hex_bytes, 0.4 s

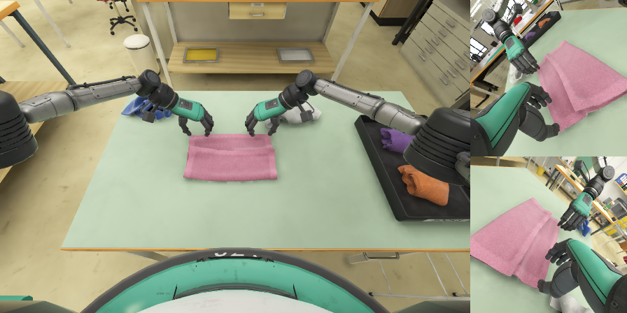R 93 533 445, -4 100 -1, -100 -4 0, 46, tips 15 17 124, 21 77 125, 4 77 125, -13 78 122, -28 80 109. L -132 534 444, 4 100 0, -100 4 -1, 46, tips 15 -16 124, 21 -78 125, 4 -77 125, -13 -78 122, -28 -80 110. Base. Head 0 54. Camera 1371, 0 84 54, 100 0 0

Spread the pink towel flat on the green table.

80A84389280080080084A8008008008008008008008008008008008008008008008147C0890800800800853800800800800800800800800800800800800800800800800800800800800
